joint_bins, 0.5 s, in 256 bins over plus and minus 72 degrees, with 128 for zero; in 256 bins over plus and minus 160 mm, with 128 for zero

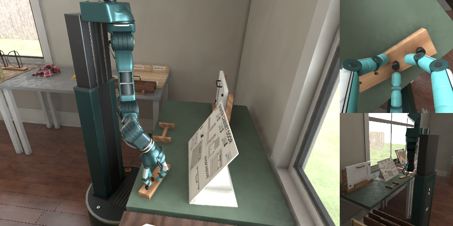R joints 57 27 80 39 -97 110, 393 -347 40, 0 0 -100, -93 -38 0, 34, tips 0 -25 152, 22 13 152, -22 13 152. Torso joints 656. Base. Camera 688 -969 712, -30 83 -47, 94 35 2

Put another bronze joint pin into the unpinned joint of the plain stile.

128 128 128 128 128 128 43 128 132 128 124 126 128 131 126 128 128 128 128 128
